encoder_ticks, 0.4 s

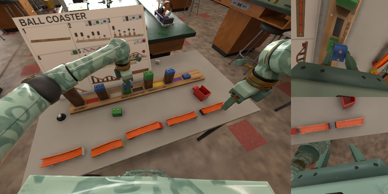R joints 86 74 -78 124 124 -113 62, 397 -336 954, -1 -1 -100, 42 -91 0, 64. L joints 76 19 -70 75 105 -116 24, 563 111 869, 0 -1 -100, -90 -43 1, 35. Torso joints 295. Base. Head 1 54. Camera 156 1 1321, 59 1 -81, 2 -100 0
3029,2887,1163,3454,3462,759,2749,64,2909,2266,1256,2896,3242,725,2326,35,295,0,0,2048,2063,2663

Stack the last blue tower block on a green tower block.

3029,2887,1163,3454,3462,759,2749,64,2902,2250,1279,2813,3200,750,2177,22,295,0,0,2048,2063,2663
